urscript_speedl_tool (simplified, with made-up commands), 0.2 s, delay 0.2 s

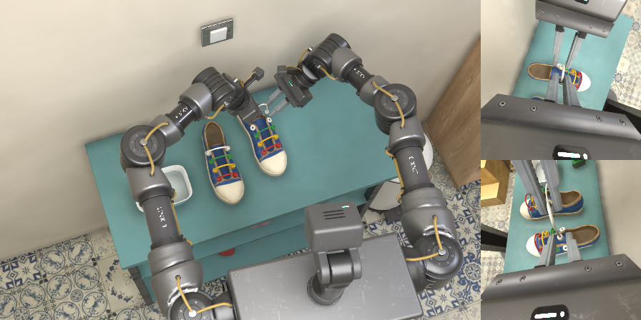R 134 1716 875, -61 72 -33, -47 0 88, 20. L 92 1669 852, 44 87 24, 47 0 -88, 10. Base. Camera 2674, 3 92 38, 100 -3 0

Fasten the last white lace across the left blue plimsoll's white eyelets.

right: speedl(in_tool([-0.016, 0.000, -0.008, 0.00, -0.60, 0.01]), a=5)
right: rq_move(193)
left: speedl(in_tool([0.000, 0.000, 0.000, 0.00, 0.00, 0.00]), a=5)
left: rq_move(255)
set_base([0.000, 0.000, 0.00])
